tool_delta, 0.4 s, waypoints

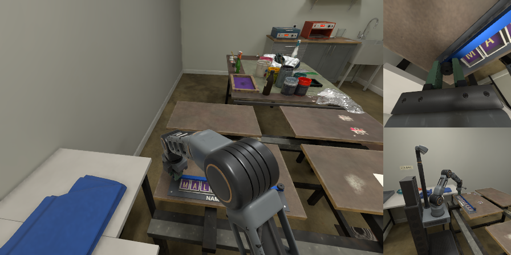R -69 583 435, 0 100 0, 74 0 -67, 24. Base. Head 9 37. Camera 628, 0 61 79, 100 0 0

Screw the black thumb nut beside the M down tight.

R499500502500500605494 E499500
